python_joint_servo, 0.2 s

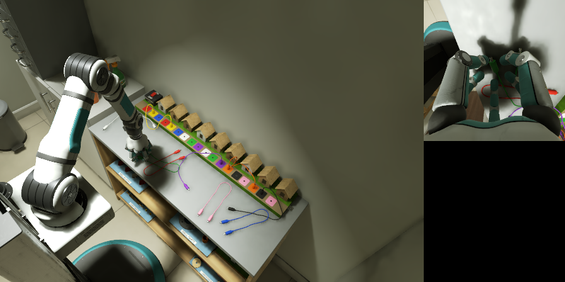R joints -25 48 113 0 20 84, 478 193 29, -1 0 -100, 50 -87 0, 44, tips 0 -30 147, 29 -9 146, 17 25 146, -18 24 147, -28 -9 146. Torso joints 774. Base. Camera 17 -603 1203, 51 39 -77, 66 -75 6
arm.servo_j([-0.429, 0.833, 1.968, 0.008, 0.343, 1.471])
arm.gripper.move(0.044)
arm.move_thumb(0.000, -0.030, 0.147)
arm.move_index(0.029, -0.009, 0.146)
arm.move_middle(0.017, 0.025, 0.146)
arm.move_ring(-0.018, 0.024, 0.147)
arm.move_little(-0.028, -0.009, 0.146)
torso.move(0.774)
base.move(0.000, 0.000, 0.000)

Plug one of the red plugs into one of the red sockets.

arm.servo_j([-0.431, 0.869, 1.954, 0.009, 0.318, 1.471])
arm.gripper.move(0.045)
arm.move_index(0.029, -0.010, 0.147)
arm.move_ring(-0.018, 0.025, 0.147)
